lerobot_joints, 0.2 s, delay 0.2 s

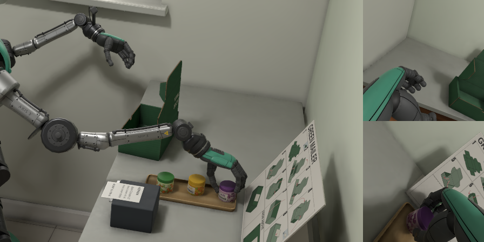R joints 56 33 -9 52 13 -51 7, 699 -540 39, 15 -26 -95, 92 -32 23, 41, tips 16 21 124, 21 76 125, 4 79 125, -12 72 122, -27 74 109. L joints 37 31 -10 99 71 -66 36, 589 137 155, -3 -83 -56, -100 3 1, 56, tips 15 -12 124, 21 -82 125, 4 -83 125, -13 -83 122, -28 -84 109. Torso joints 221. Base. Camera -79 -1797 975, 39 80 -45, 92 -38 11
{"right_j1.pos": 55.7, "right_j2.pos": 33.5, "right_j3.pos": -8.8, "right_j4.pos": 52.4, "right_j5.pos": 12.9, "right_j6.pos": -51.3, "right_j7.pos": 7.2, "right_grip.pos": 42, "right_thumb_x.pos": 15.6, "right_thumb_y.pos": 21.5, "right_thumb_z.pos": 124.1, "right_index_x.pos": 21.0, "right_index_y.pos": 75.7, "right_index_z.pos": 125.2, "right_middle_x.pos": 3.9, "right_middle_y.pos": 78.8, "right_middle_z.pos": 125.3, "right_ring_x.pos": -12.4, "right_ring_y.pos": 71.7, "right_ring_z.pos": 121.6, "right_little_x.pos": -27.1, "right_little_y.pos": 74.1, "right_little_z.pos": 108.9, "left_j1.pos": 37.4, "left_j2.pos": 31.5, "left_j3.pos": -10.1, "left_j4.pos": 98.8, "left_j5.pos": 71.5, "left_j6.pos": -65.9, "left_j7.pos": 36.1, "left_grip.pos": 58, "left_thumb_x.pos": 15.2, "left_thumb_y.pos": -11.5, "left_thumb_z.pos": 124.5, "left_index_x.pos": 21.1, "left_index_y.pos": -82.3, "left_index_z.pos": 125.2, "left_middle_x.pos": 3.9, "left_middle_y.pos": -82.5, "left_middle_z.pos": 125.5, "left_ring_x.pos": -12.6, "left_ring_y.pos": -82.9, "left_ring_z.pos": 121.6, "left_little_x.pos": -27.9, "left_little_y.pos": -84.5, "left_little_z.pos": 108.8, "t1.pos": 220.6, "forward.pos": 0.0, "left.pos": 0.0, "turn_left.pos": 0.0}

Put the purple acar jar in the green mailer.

{"right_j1.pos": 56.8, "right_j2.pos": 34.4, "right_j3.pos": -8.5, "right_j4.pos": 55.3, "right_j5.pos": 13.5, "right_j6.pos": -55.0, "right_j7.pos": 6.6, "right_grip.pos": 27, "right_thumb_x.pos": 15.6, "right_thumb_y.pos": 31.7, "right_thumb_z.pos": 122.2, "right_index_x.pos": 20.7, "right_index_y.pos": 68.9, "right_index_z.pos": 124.3, "right_middle_x.pos": 3.8, "right_middle_y.pos": 74.1, "right_middle_z.pos": 124.3, "right_ring_x.pos": -12.4, "right_ring_y.pos": 71.2, "right_ring_z.pos": 121.7, "right_little_x.pos": -27.1, "right_little_y.pos": 73.6, "right_little_z.pos": 108.9, "left_j1.pos": 37.3, "left_j2.pos": 31.5, "left_j3.pos": -10.0, "left_j4.pos": 98.9, "left_j5.pos": 71.5, "left_j6.pos": -65.9, "left_j7.pos": 36.1, "left_grip.pos": 58, "left_thumb_x.pos": 15.4, "left_thumb_y.pos": -11.2, "left_thumb_z.pos": 124.2, "left_index_x.pos": 21.2, "left_index_y.pos": -82.9, "left_index_z.pos": 125.8, "left_middle_x.pos": 3.9, "left_middle_y.pos": -82.5, "left_middle_z.pos": 125.5, "left_ring_x.pos": -12.6, "left_ring_y.pos": -82.7, "left_ring_z.pos": 121.6, "left_little_x.pos": -27.9, "left_little_y.pos": -84.5, "left_little_z.pos": 108.7, "t1.pos": 220.7, "forward.pos": 0.1, "left.pos": 0.1, "turn_left.pos": 0.0}
